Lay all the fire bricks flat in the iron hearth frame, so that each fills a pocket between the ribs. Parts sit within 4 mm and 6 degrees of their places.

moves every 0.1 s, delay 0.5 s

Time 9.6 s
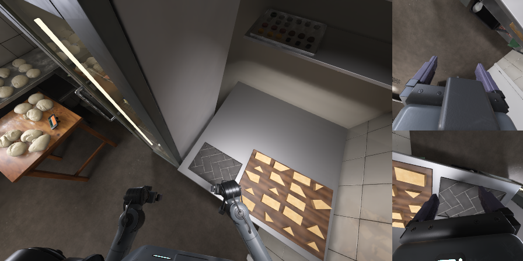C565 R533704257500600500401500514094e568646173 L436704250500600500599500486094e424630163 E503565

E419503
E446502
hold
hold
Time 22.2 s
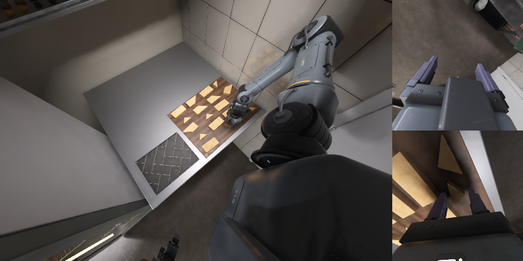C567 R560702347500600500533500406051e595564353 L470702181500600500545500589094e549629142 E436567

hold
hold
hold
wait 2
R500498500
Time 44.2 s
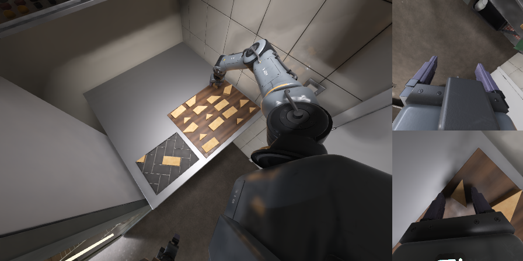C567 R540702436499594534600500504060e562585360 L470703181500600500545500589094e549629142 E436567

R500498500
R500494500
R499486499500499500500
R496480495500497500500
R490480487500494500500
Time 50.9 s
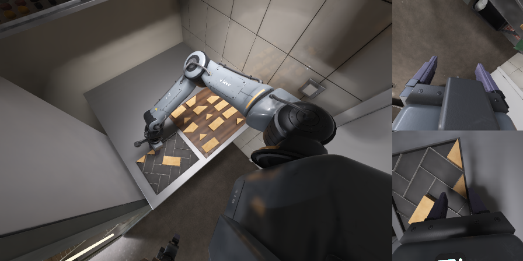C567 R436697302474594480437500578050e506583345 L470703181500600500545500589094e549629142 E436567

R559500520505500494500e542500514
R558500520505500494500e544501512
R558501520504500494500
R555501519504499494500e541499506
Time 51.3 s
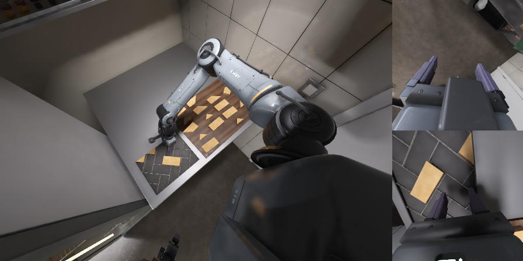C567 R460695310482597486437500577050e519579354 L470703181500600500545500589094e549629142 E436567

R548501517504499494500e539501504
R538502513503500496500
R525501509503500497500
R513501505
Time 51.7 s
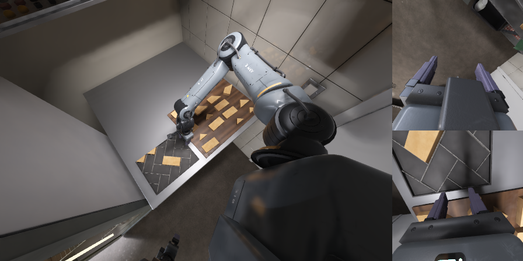C567 R486694318491599493436499577050e538578360 L470702181500600500545500589094e549629142 E436567

R505500502
hold
hold
hold
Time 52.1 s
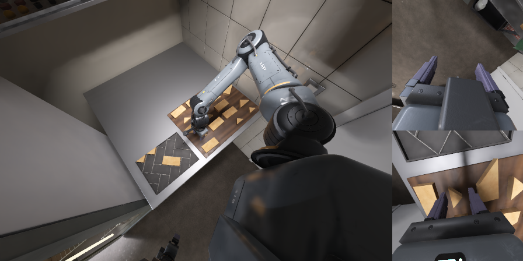C567 R507695325498600498436500577050e555578362 L470703181500600500545500589094e549629142 E436567

hold
hold
R499507500
R498514501
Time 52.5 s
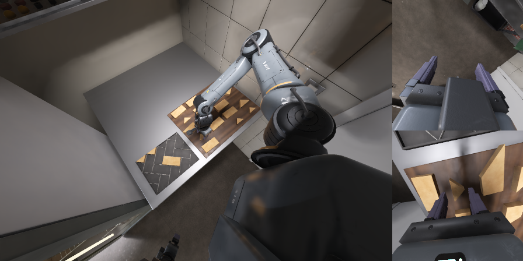C567 R511695327500600500436500576050e557578362 L470703181500600500545500589094e549629142 E436567

R499516501
R500515501
R500509500
hold
hold
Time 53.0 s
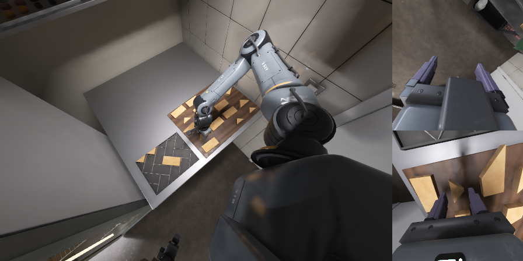C567 R511697327500600500435500576050e556578362 L470703181500600500545500589094e549629142 E436567

hold
R500500500500500500475
hold
hold
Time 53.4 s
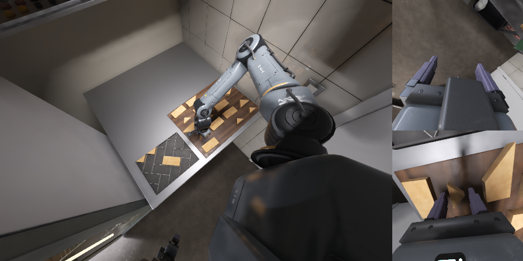C567 R511702327500600500435500576050e554581361 L470703181500600500545500589094e549629142 E436567

hold
hold
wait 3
R500499500500500500493
R500496500
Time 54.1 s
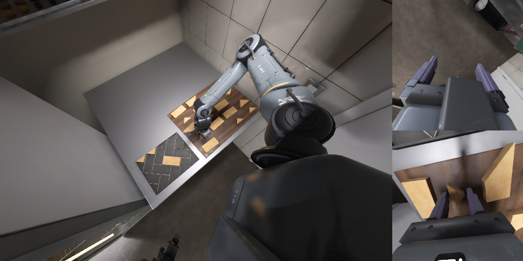C567 R510702327500600500436500576037e554581361 L470703181500600500545500589094e549629142 E436567

R499490499
R498483498500501500500
R492480492500505500500
R485482482500511500500
R474487471500517500500e464503497
R466494461500523499500e447509493
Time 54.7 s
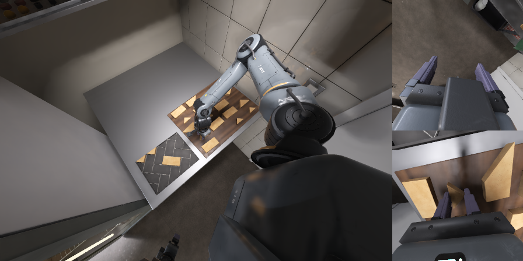C567 R510702327500600500436500576033e554581361 L470703181500600500545500589094e549629142 E436567

R459498455500526500500e438515485
R457500451500529500500e437519478
R456500449500530500500e439520472
R455500449500530500500e442518467
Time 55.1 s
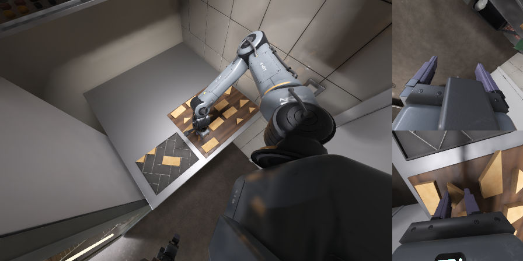C567 R507694323499600500442500582033e553579361 L470703181500600500545500589094e549629142 E436567

R456500450500530500500e447516463
R456500450500530501500e452515459
R456500449500530501500e456514456
R456501450500530500500
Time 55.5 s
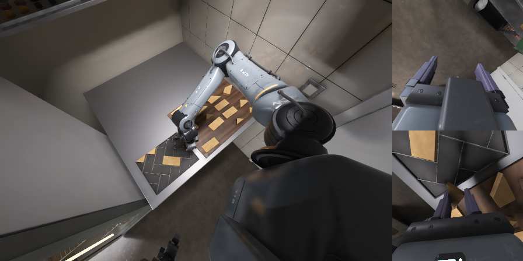C567 R490692304500600500477500597033e527585356 L470703181500600500545500589094e548629142 E436567

R457503451500530500500e462508449
R458505453500529500500e465502447
R463506459500525501500e474504452
R471507468500519501500
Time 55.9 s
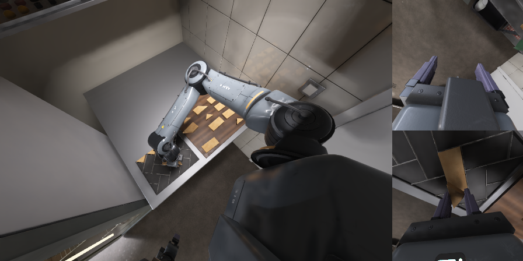C567 R470692282500600500522500598033e503592340 L470703181500600500545500589094e548629142 E436567

R482506479500513501500
R490503489500507500500
R496502496500503500500
hold
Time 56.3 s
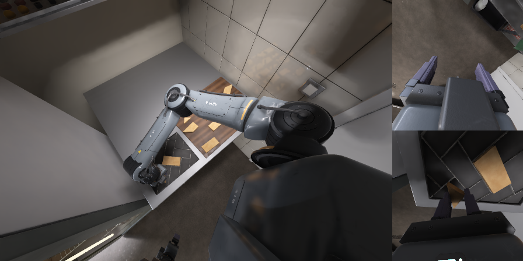C567 R451694261501600500562499578033e486596318 L470703181500600500545500589094e548629142 E436567

R500500500
hold
hold
hold
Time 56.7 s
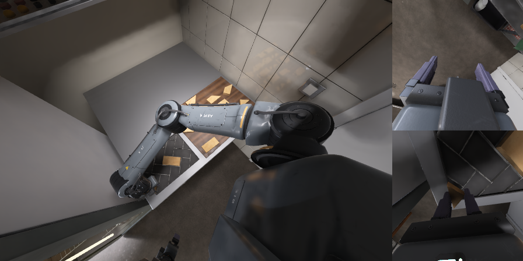C567 R441696251500600501577499563033e481598305 L470702181500600500545500589094e548629142 E436567

R500503501
R500508501
R500511501
R500512500
R500512500
R500510500
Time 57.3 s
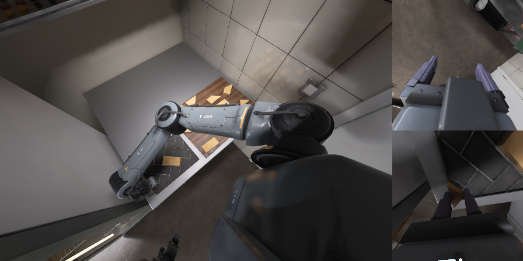C567 R441696250500600500578500563033e481599304 L470702181500600500545500589094e549629142 E436567

R500507500
R500505499
hold
hold
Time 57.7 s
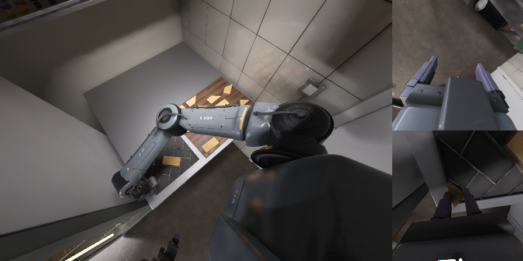C567 R441700251500600500578500563033e481601303 L470702181500600500545500589094e549629142 E436567

R500500500499500500536
hold
R500500500500500500500
hold
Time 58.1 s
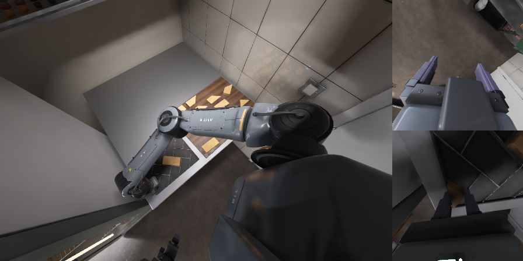C567 R441704251500600500578500563033e482602302 L470702181500600500545500589094e549629142 E436567

hold
hold
hold
R500498500
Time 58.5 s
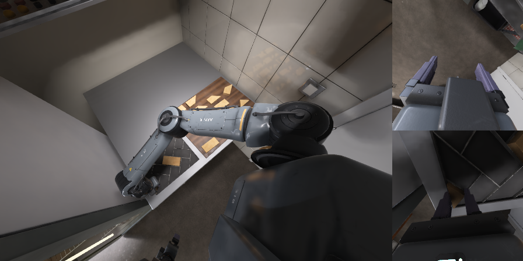C567 R441704251500600500578500563033e482602302 L470702181500600500545500589094e549629142 E436567

R500494501
R501487503
R504482506500501500500
R510482515501503501500
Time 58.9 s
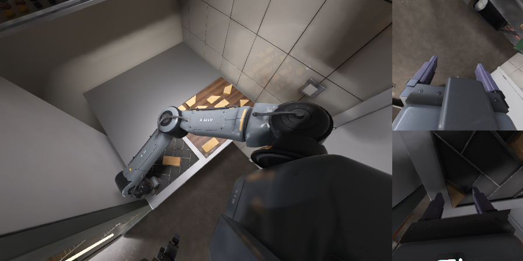C567 R441704251500600500578500563069e482602302 L470702181500600500545500589094e549629142 E436567

R518485525501504501500
R527491538501506500500
R533497548501508501500
R537500553502509501500e533495550
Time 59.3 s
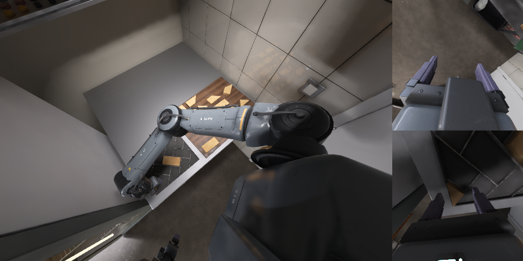C567 R441701251500600500578500563069e482601304 L470702181500600500545500589094e549629142 E436567

R539501555502509501500e537492548
R538500555502509501500
R539500556502509500500
R540501556502509500500
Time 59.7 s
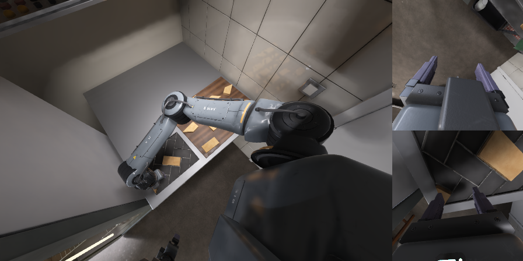C567 R449695261499600501582500558069e487599317 L470702181500600500545500589094e549629142 E436567

R539501556502509501500
R539500555502509501500
R539500555503509500500e554483525
R539500555503509500500e555480521
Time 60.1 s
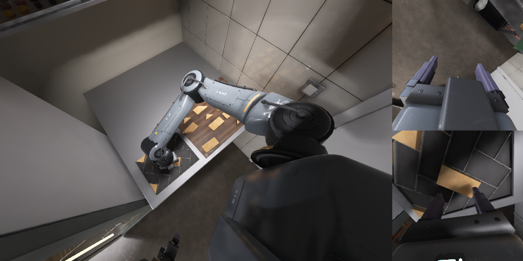C567 R466695285497600504589501546069e504596339 L470703181500600500545500589094e549629142 E436567

R538500556502509501500
R539500556502509500500
R540500556502510500500
R538500556503510501500
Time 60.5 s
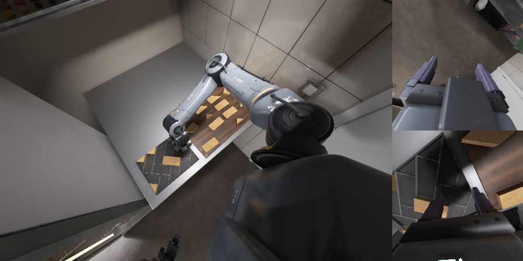C567 R483695310497600508594501533069e528592354 L470703181500600500545500589094e549629142 E436567

R539500556503509501500
R539500555502509500500
R539500556502509500500
R538500556503509500500
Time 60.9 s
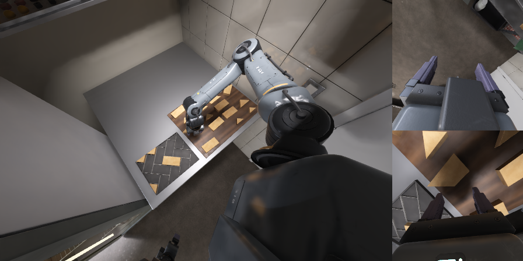C567 R501695334498599512598500520069e553583361 L470703181500600500545500589094e549629142 E436567

R539500556503509500500
R538500555503509500500
R539500555503509500500
R539500555502510500500
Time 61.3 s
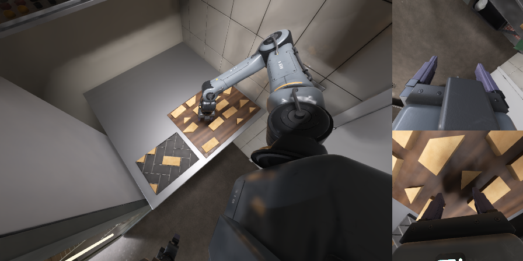C567 R519695358499599515600500505069e574576359 L470703181500600500545500589094e549629142 E436567

R539500555502510499500
R537499554503509499500
R534500550503508500500
R529500541502507500500
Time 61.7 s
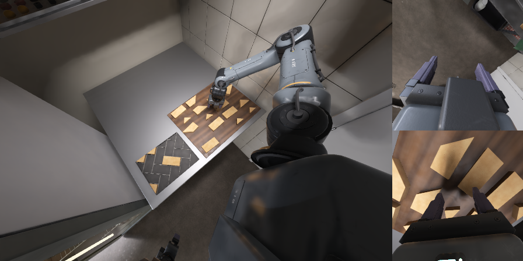C567 R534695380501598519600500493069e585572357 L470703181500600500545500589094e549629142 E436567

R521500530501505499500
R512500518501503500500
R505500508501501500500
R502500502
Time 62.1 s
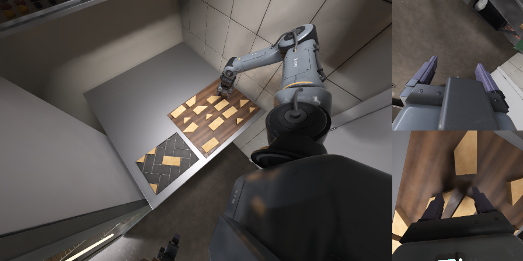C567 R553695406505597522597500477069e586572356 L470703181500600500545500589094e549629142 E436567

hold
R500500500
hold
hold
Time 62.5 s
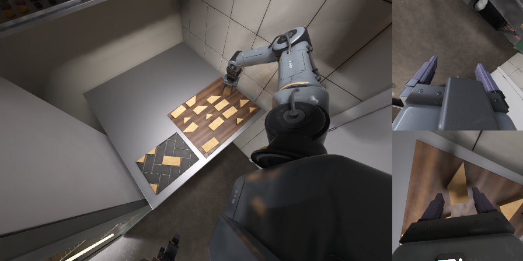C567 R563695420507597523595500469069e583574357 L470703181500600500545500589094e549629142 E436567

R499507501
R499514502
R499517500
R499516500
R500510500
hold
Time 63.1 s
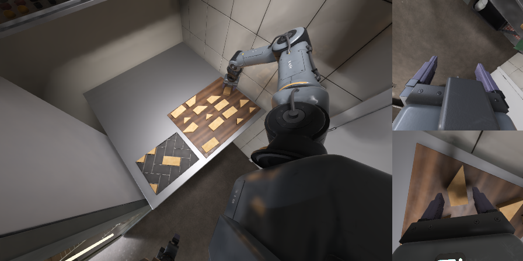C567 R564695421507597524595500469069e583574357 L470703181500600500545500589094e549629142 E436567

hold
R501500500500500500474
hold
hold
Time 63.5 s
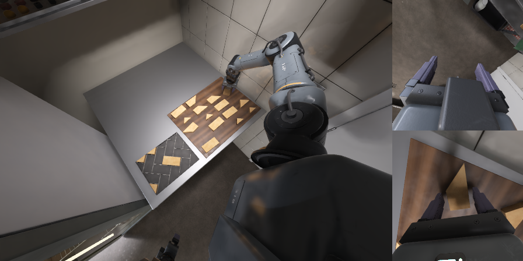C567 R564701421508597523595500469069e579579358 L470703181500600500545500589094e549629142 E436567

hold
hold
hold
R500499500
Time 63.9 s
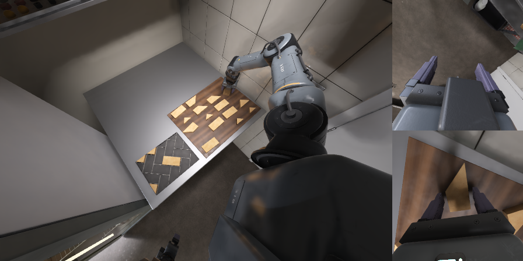C567 R563702421507597524595500469069e578579358 L470703181500600500545500589094e549629142 E436567

R500497500
R500493500
R499486499500499500500
R496480495500497500500
R490479486500492500500
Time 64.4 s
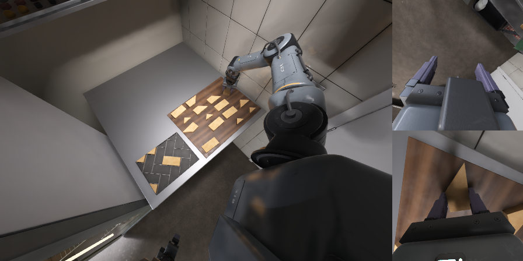C567 R564702421507597523595500469051e578579358 L470703181500600500545500589094e549629142 E436567

R484483476500486500500
R476491464500479500500
R470497455500474500500
R467500449500471500500
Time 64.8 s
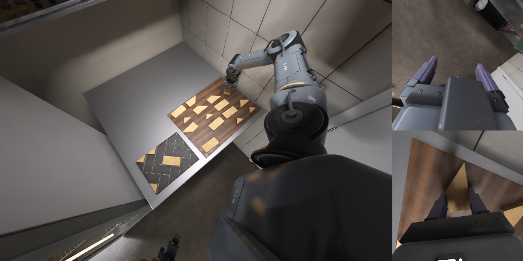C567 R563698421507597524596500470051e580577358 L470703181500600500545500589094e549629142 E436567

R465500447500469500500
R465499447499469500500
R465500446499469500500
R465500446500469501500
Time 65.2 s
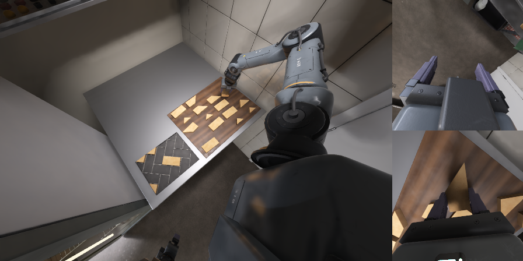C567 R555692408501597525600500495051e589570355 L470703181500600500545500589094e549629142 E436567

R464500446500469501500
R464500447499469500500
R464500447499469500500
R465500446500469500500
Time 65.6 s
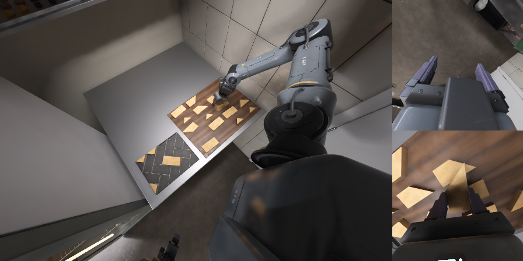C567 R539692385490597523591499541051e592567354 L470703181500600500545500589094e549629142 E436567

R465499446500469500500
R465499447500469500500e473515508
R465500447500469500500e466516508
R464499447500469500500e463520506
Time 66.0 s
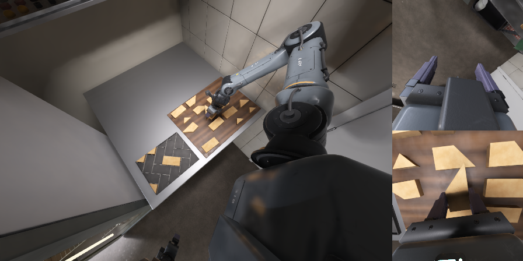C567 R525692365481597517567500575051e590569355 L470703181500600500545500589094e548629142 E436567

R466500446499469500500e461521504
R465500446499469500500
R464499447500469500500
R464499447500469500500
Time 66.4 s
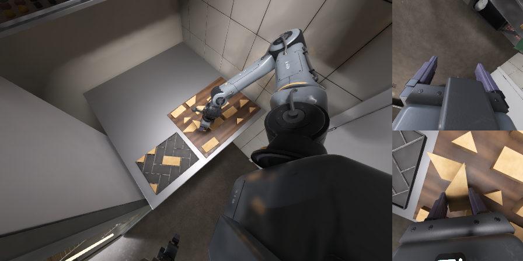C567 R507692338476597505519500598051e581576358 L470703181500600500545500589094e548629142 E436567

R465499446500469500500
R465499446500469500500e438515485
R464499446500469500500e435512479
R464500447500470500500e436510473
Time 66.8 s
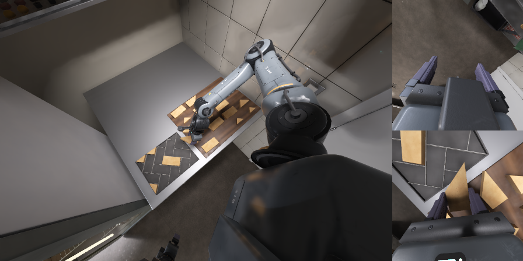C567 R491692314476597493471500596051e562585360 L470703181500600500545500589094e548629142 E436567

R466501447499470500500e439508467
R467504448499470500500
R468506452500472500500
R474506460500477501500
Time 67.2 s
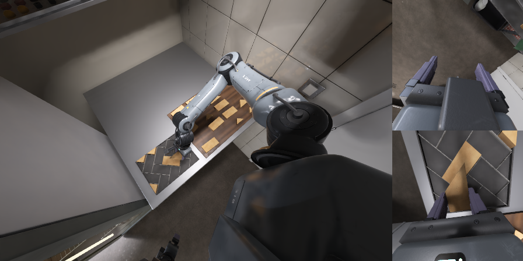C567 R476692291482597483430500572051e536593356 L470703181500600500545500589094e548629142 E436567

R481506470500483501500
R489505483500490500500
R494502492500495500500
hold
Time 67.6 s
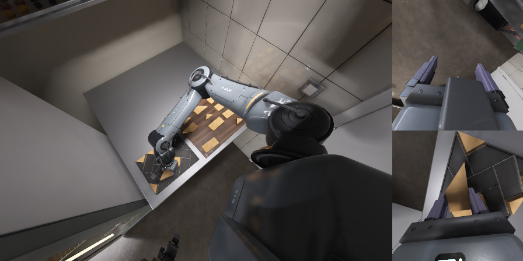C567 R462693271491597477408500538051e509597342 L470702181500600500545500589094e548629141 E436567

hold
hold
hold
hold
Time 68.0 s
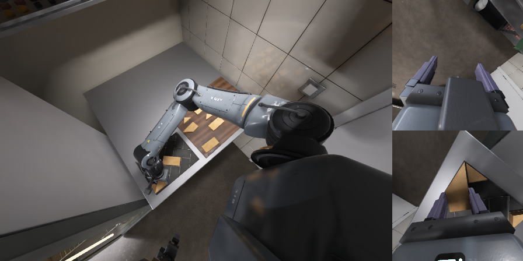C567 R453696257497597475401500511051e495599329 L470702181500600500545500589094e548629142 E436567

R500503500
R500507501
R501511500
R500512500
R500511500
R500509500
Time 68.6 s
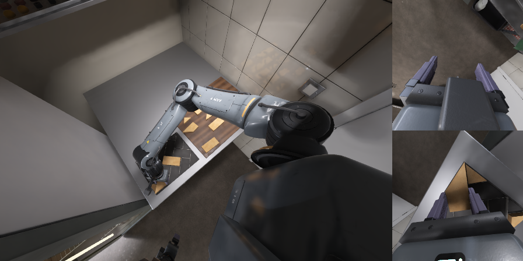C567 R452696257497597475401500510051e495598328 L470702181500600500545500589094e549629142 E436567

R500507501
R500504500
R500502500
hold
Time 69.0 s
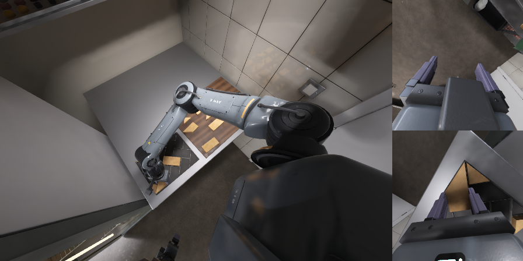C567 R453700257498597475401500510051e495601327 L470702181500600500545500589094e549629142 E436567

hold
R500500500500500500512
hold
hold
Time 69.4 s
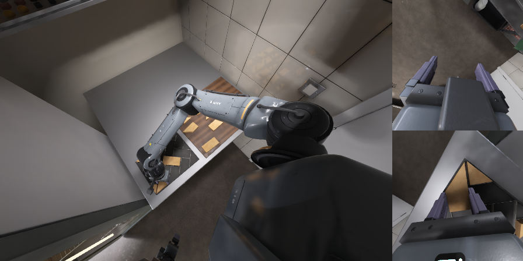C567 R453704257497597475401500511051e495602326 L470702181500600500545500589094e549629142 E436567

hold
hold
R500498500
R500494500
R501487502500501500500
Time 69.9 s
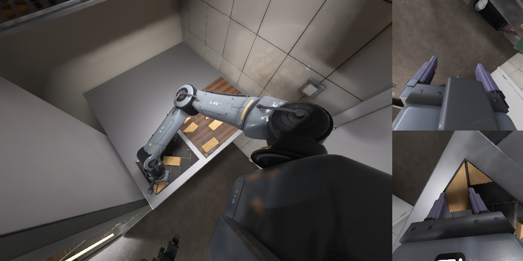C567 R453704257497597475401500511059e495602326 L470703181500600500545500589094e549629142 E436567

R505481504
R513481512501502500500
R523485519501504500500
R534492528502507499500
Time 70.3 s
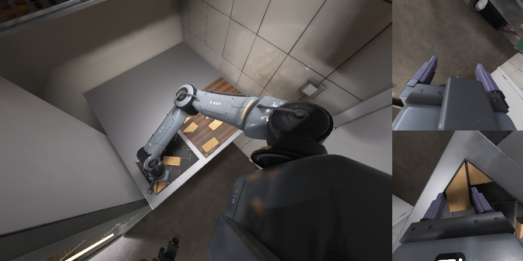C567 R453703257497597475401500511063e495602326 L470703181500600500545500589094e549629142 E436567

R543497535503508499500
R548500539503509499500
R550501541503509499500
R550501541503509499500
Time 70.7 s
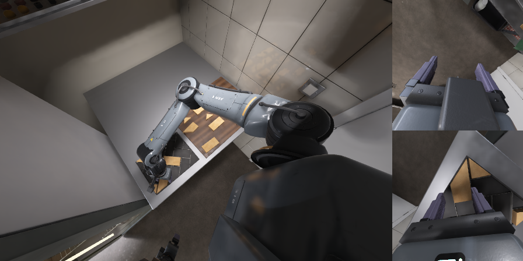C567 R457697258497597476401500510063e497599331 L473703181500600500543500590094e552630143 E436567

R550500541502509499500
R551500541502509499500
R550500541503510499500
R550501541503510498500e561481513
